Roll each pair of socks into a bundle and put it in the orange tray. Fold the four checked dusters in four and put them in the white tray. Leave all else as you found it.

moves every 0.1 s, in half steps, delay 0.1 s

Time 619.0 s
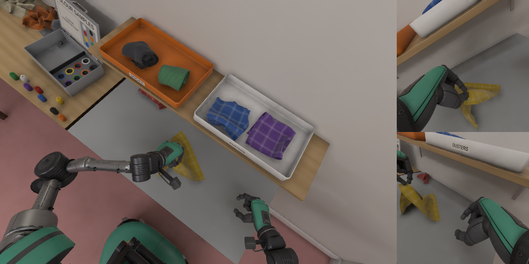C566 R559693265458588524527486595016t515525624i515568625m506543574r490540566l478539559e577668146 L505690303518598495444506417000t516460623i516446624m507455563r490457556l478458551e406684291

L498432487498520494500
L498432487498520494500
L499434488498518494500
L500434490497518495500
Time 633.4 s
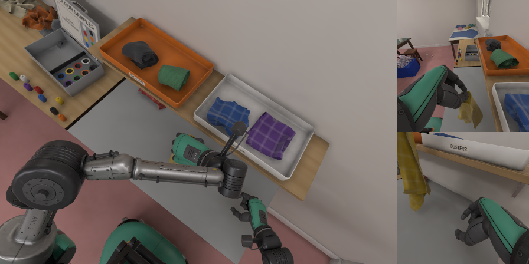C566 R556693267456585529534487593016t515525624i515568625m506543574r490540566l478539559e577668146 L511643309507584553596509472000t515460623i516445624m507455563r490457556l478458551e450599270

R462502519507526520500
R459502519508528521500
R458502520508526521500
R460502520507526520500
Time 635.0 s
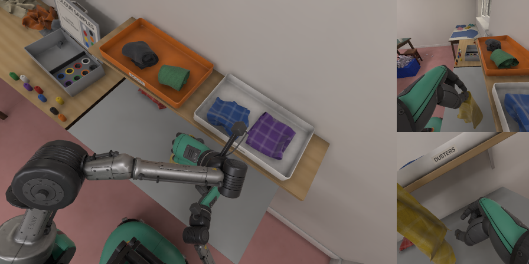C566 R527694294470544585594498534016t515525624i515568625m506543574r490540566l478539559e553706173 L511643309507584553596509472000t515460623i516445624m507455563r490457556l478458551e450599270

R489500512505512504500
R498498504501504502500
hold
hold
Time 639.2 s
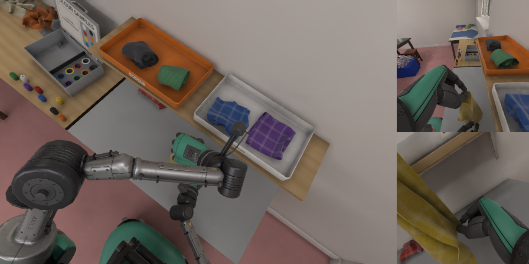C566 R521702310475541588596500528000t515537625i517552626m506543574r490540566l478539559e541710187 L511643309507584553596509472000t515460623i516445624m507455563r490457556l478458551e450599270

Rt501515495i502486495m500500499r500500499l500501499
Rt503525489i504475489m500500497r500500497l501500497
Rt504531485i506469484l501501497
Ri505470484m500500497r500500497
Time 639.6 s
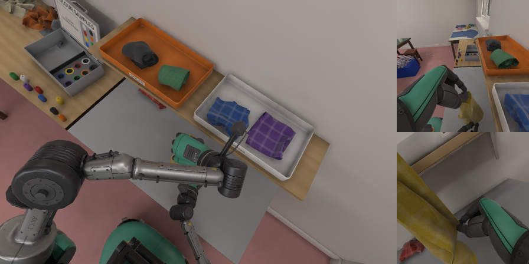C566 R521702310475541588596500528000t515539625i517550625m506543572r490540564l479539558e541710187 L511643309507584553596509472000t515460623i516445624m507455563r490457556l478458551e450599270

Rt504533485i506470484m500500497r500500497l501501498
Rm500500497l500500498
Rm500500497r500500497l500500498
Rm500500497l500500498
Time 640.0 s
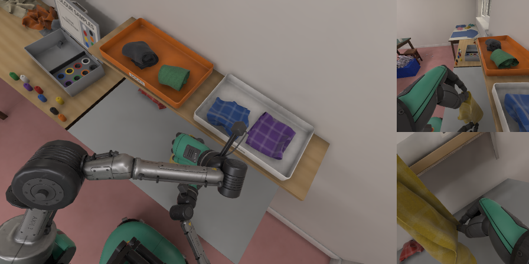C566 R521702310475541588596500528000t515539625i517550625m506543568r490540561l479540555e541710187 L511643309507584553596509472000t515460623i516445624m507455563r490457556l478458551e450599270

Rm500500497r500501497l500501498
R502498496499500498500m500500497l500501498 L499500498500502500500
R508496490498496497500r500501498l500501498 L496502498500510500500
R513492484495490493500m500501498 L492504499500520503500
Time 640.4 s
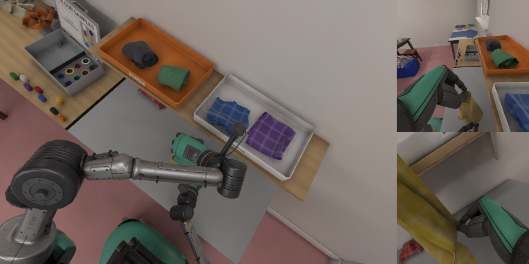C566 R521702309475541588596500528000t515539625i517550625m506543565r490541558l479541553e542710187 L511643309507584553595509472000t515460623i516445624m507455563r490457556l478458551e450599270

R517488476495486489500r499501499l500501499 L486504498499528506500
R521486474492486489500m500501499 L485506496499534506500e453482506
R522486472492486489500r500501499 L485506496500536503500
R522486472493484490500r500501499 L486506498500536503500
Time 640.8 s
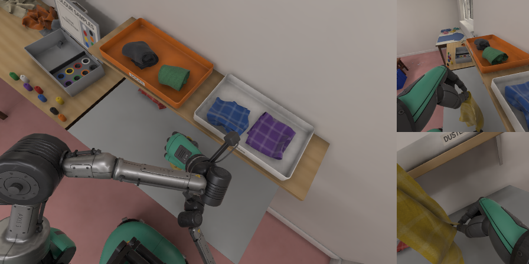C566 R525700304470548583593494537000t515539625i517550625m506545563r490542557l478542551e549707182 L509645308517585550586512450000t515460623i516445624m507455563r490457556l478458551e442596272

R522488472493484490500t504532485 L486506498499534506500
R522488472492484489500e545468474 L486506498499534506500
R522486472492484489500e546464475 L487506499499536506500
R521484474492484489500e541464474 L488508496499536506500
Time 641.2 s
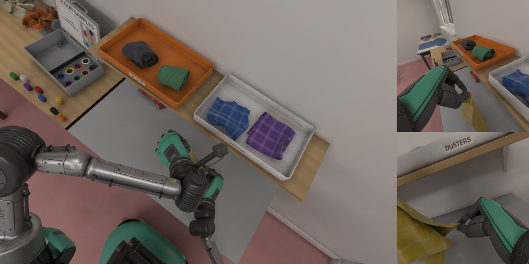C566 R529698298465554577588490547000t515539625i517550625m506545563r490543556l478542551e558702176 L507646307525586545572515432000t515460623i516445624m507455563r490457556l478458551e431595275

R519482475492484489500e536464475 L488508496500534503500
R519482475492486489500e534464476 L489510495500534503500e447518522
R519482475492486489500 L491512497499534506500e449528528
R517482476493484490500 L492512499499534506500e448530527
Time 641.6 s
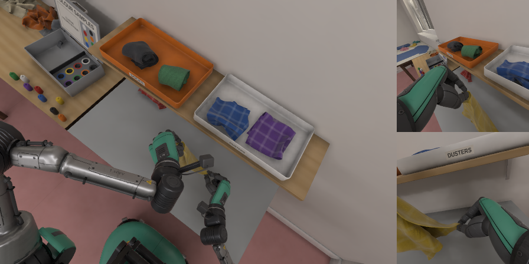C566 R534694291462562568580485559000t515539625i517550625m506545563r490543556l478542551e566694170 L504649306534587536548517414000t515460623i516445624m507455563r490457556l478458551e419597279

R517482476493484490500 L491510497500536503500e448538527
R519482475492484489500 L489512495500536503500e445542526
R516482474492484489500 L491512497501534504500
R514480475490484490500 L493512497499534506500
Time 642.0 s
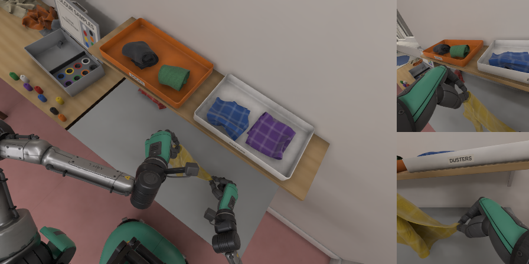C566 R538691286459569560571482569000t515539625i517550625m506545563r490543556l478542551e572686165 L502651305539588526523518404000t516460623i516445624m507455563r490457556l478458551e408605285

R516480477490484490500 L494514495499536506500
R516480477492484489500 L494514495498536504500
R514478478492484489500 L495514496500534503500
R513476476492486489500 L497516495500534503500
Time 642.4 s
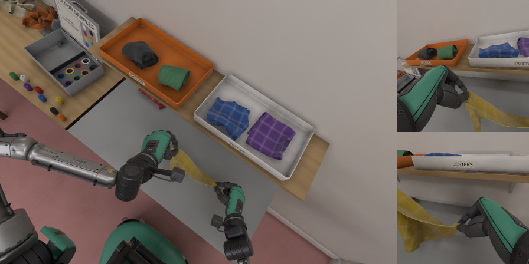C566 R541687280459576550560482578000t515539625i517550625m506545563r490543556l478542551e576678160 L501655304541590514496518402000t516460623i516446624m507455563r490457556l478458551e398612287

R513478476492486489500 L495516493499536506500
R513478476493484490500 L497516495499536506500e462528497
R512478479493484490500 L497514495500536503500e465526495
R511478478492484489500 L498514494500534503500
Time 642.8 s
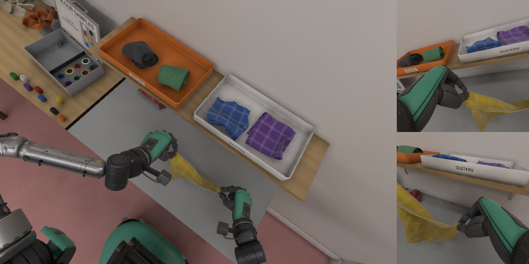C566 R543683275460581542551482584000t515540625i517550625m506545563r490543556l478542551e578671157 L501658302540591505472517405000t516460623i516446624m507455563r490457556l478458551e389619287

R510478479492484489500 L497516492499534506500
R508478480492484489500 L500518493499536506500
R509476482492484489500 L501518492498536504500
R509474482492484489500 L501518492500534503500
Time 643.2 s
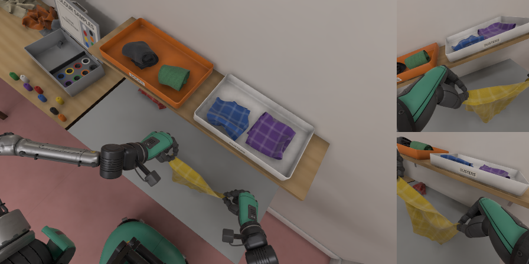C566 R545678270463587532538483591000t515540625i517550625m506545563r490543556l478542551e579667155 L500662300536593493445515418000t516460623i516446624m507455563r490457556l478458551e384624287

R506474481492486489500 L503518491501536504500
R505476479490486490500 L503518491499536506500
R506476481492484489500 L503518491498536504500
R507478483493484490500 L503518491500532503500
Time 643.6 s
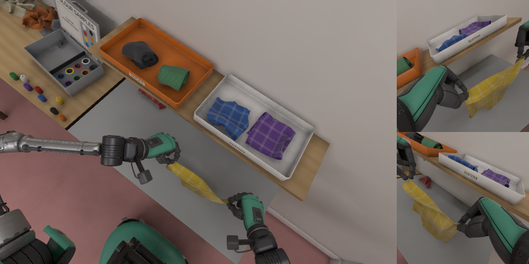C566 R547673265468592522526486596000t515540625i517551625m506545563r490543556l478542551e580663155 L501666298530594483425512435000t516460623i516446624m507455563r490457556l478458551e383628288

R504482485494488492500 L503514493500528503500e504500502
R502486489495492493500 L501510494500520503500
R501492494 L500504497501510502500
hold
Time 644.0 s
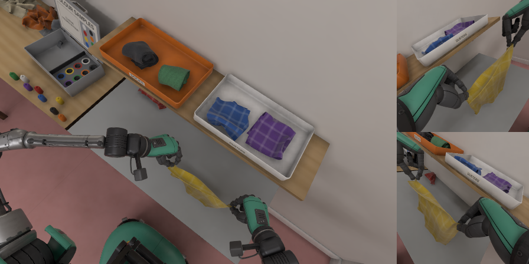C566 R548669262472595516517489598000t515540625i517551625m506545563r490543556l478542551e580662156 L501669296525594478414511450000t516460623i516446624m507455563r490457556l478458551e383629289

hold
hold
hold
hold
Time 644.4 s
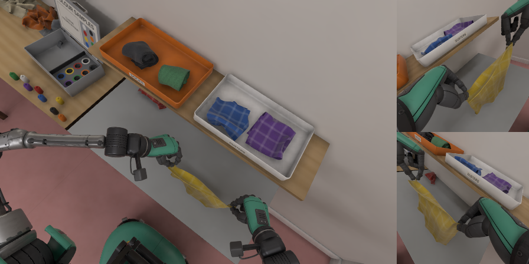C566 R548669262472595516517489598000t515540625i517551625m506545563r490543556l478542551e580661156 L501669296524595479414511450000t516460623i516446624m507455563r490457556l478458551e384629289

L499500498
hold
hold
L500500500
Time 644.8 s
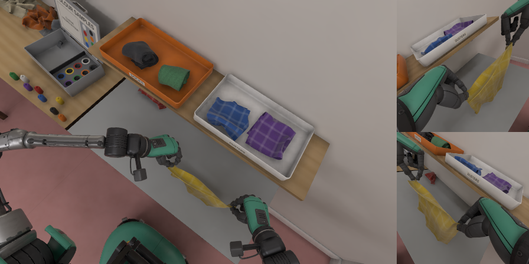C566 R548669262472595516517489598000t515540625i517551625m506545563r490543556l478542551e580661156 L501670296524595479414511450000t516460623i516446624m507455563r490457556l478458551e383629289

hold
hold
hold
hold
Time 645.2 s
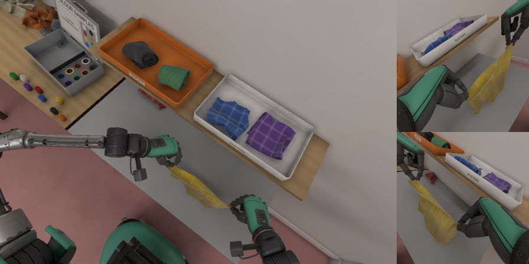C566 R548669262472595516517489598000t515540625i517551625m506545563r490543556l478542551e580661156 L501670296524595479414511450000t516460623i516446624m507455563r490457556l478458551e383629289

hold
hold
hold
hold
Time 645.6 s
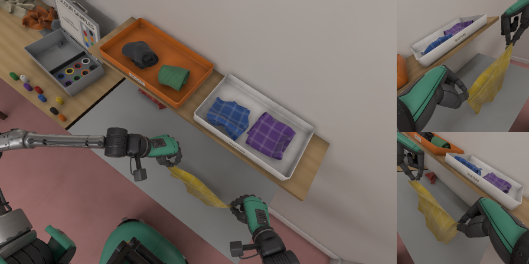C566 R548669262472595516518489598000t515540625i517551625m506545563r490543556l478542551e580661156 L501670296524595479414511450000t516460623i516446624m507455563r490457556l478458551e383629289

hold
hold
hold
hold
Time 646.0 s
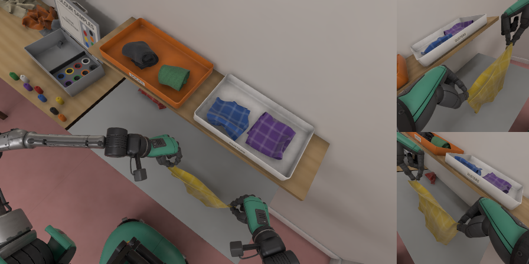C566 R548669262472595516518489598000t515540625i517551625m506545563r490543556l478542551e580661156 L501670296524595479414511450000t516460623i516446624m507455563r490457556l478458551e383629289

hold
hold
hold
hold
R500502497 L497506500
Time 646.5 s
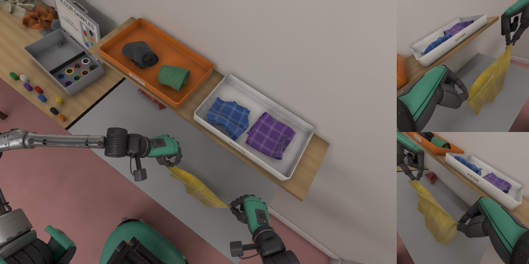C566 R548669262472595516518489598000t515540625i517551625m506545563r490543556l478542551e580661156 L501670296524595479414511450000t516460623i516446624m507455563r490457556l478458551e383629289

R500506497 L497514500
R499508498 L499520498
R500508500 L499524498
R502508499502500499500 L497524500500500497500
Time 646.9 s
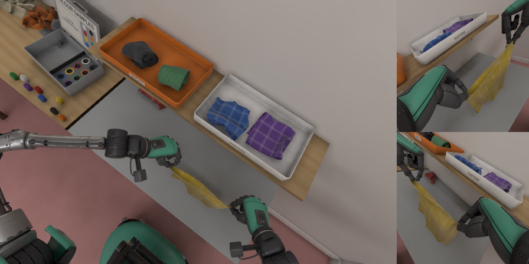C566 R548670262472595516517489598000t515540625i517551625m506545563r490543556l478542551e580662155 L501672296524595479414511450000t516460623i516446624m507455563r490457556l478458551e383630289

R500510497 L497524500
R499510496503500500500 L497526500
R500510497 L497526500502500499500
R500508497 L497526500
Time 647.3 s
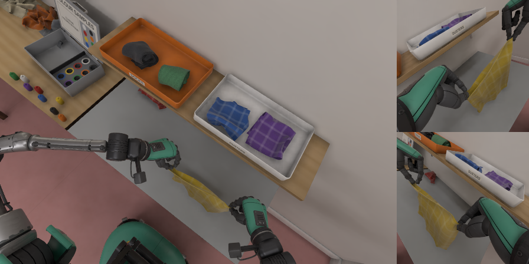C566 R548672261472594517518487598000t515540625i517551625m506545563r490543556l478542551e580662153 L500678296526594479414512450000t516460623i516446624m507455563r490457556l478458551e382633289

R500508497 L498524501500502497500
R502508499 L498520501
R502506499502498499500 L498516501
hold
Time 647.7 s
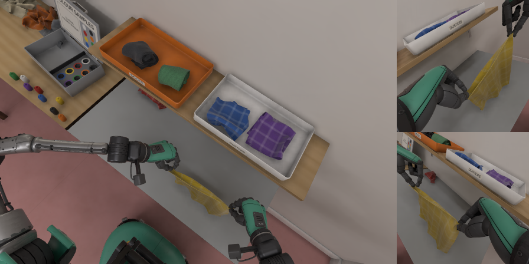C566 R548674261472594518518487598000t515540625i517551625m506545563r490543556l478542551e580662152 L500683296527594479414514451000t516460623i516446624m507455563r490457556l478458551e382635289

R499500498
hold
hold
hold
